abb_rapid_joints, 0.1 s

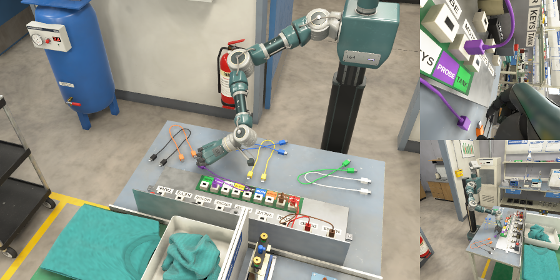R joints 54 56 -78 78 17 -83 52, 541 -506 860, -35 -63 -70, 87 -49 1, 21, tips 15 22 124, 15 72 125, 6 44 74, -10 41 66, -21 39 59. Torso joints 750. Base. Camera 1566 -58 2003, -68 -27 -68, -33 94 -5
MoveAbsJ [54.3,55.8,-78.3,77.8,16.9,-82.7,52.1], vmax, fine, tool0;
g_MoveTo 21.2;
Set_thumb [15.4,21.6,124.1];
Set_index [15.1,72.0,125.4];
Set_middle [6.4,43.6,74.2];
Set_ring [-9.8,40.6,65.9];
Set_little [-20.9,38.9,59.4];
Set_torso [749.6];
Set_base [0.0,0.0,0.0];

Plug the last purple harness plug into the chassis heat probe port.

MoveAbsJ [52.5,58.2,-80.6,80.8,12.6,-77.5,50.9], vmax, fine, tool0;
Set_thumb [15.5,21.4,124.1];
Set_index [15.0,72.1,125.4];
Set_middle [6.2,44.0,74.1];
Set_ring [-9.7,40.2,65.3];
Set_little [-20.6,39.0,59.5];
Set_base [0.0,0.1,0.0];
